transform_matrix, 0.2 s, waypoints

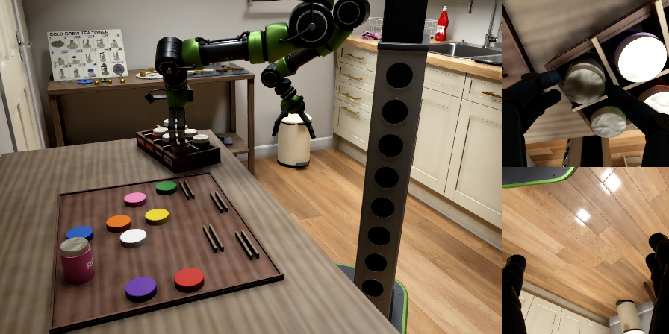R 247 -268 770, -2 -16 -99, 100 -1 -2, 126, tips 0 -75 146, 12 74 147, -12 74 147. L 430 264 906, -2 5 -100, 35 -93 -6, 49, tips 0 32 144, 12 -34 146, -12 -33 146. Base. Camera -155 1281 1308, 32 -86 -39, -94 -35 0
right matrix: 0.011 1.000 -0.020 0.247 0.988 -0.013 -0.157 -0.268 -0.157 -0.018 -0.987 0.770; gripper: 0.126; thumb: 0.000 -0.075 0.146; index: 0.012 0.074 0.147; middle: -0.012 0.074 0.147
left matrix: 0.935 0.355 -0.021 0.430 0.355 -0.933 0.055 0.264 -0.001 -0.059 -0.998 0.906; gripper: 0.049; thumb: 0.000 0.032 0.144; index: 0.012 -0.034 0.146; middle: -0.012 -0.033 0.146
base: 0.000 0.000 0.000

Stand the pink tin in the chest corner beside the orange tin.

right matrix: 0.011 1.000 -0.019 0.246 0.987 -0.014 -0.157 -0.268 -0.157 -0.017 -0.987 0.771
left matrix: 0.911 0.412 -0.027 0.427 0.412 -0.909 0.053 0.279 -0.003 -0.059 -0.998 0.961; gripper: 0.052; thumb: 0.000 0.035 0.145; index: 0.012 -0.035 0.146; middle: -0.012 -0.035 0.146
